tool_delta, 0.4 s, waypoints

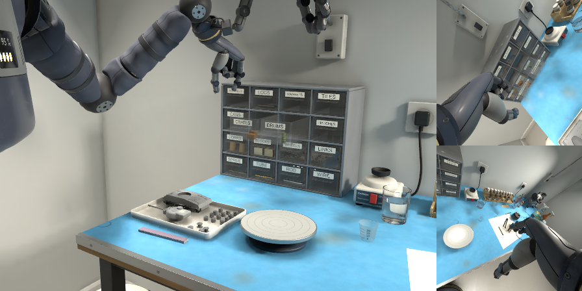R 87 -50 628, 0 100 0, 98 0 20, 96, tips 15 -12 123, 21 106 124, 4 106 125, -13 107 122, -28 104 102. L 20 73 1038, -11 96 24, -81 5 -58, 25, tips 15 -19 124, 15 -75 125, 6 -44 74, -10 -40 66, -21 -39 60. Camera 376, 0 21 98, 100 -1 0

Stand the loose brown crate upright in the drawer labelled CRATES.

R500500500 L501502500500499501499t500500500i500500500m500501499r500500499l499499499
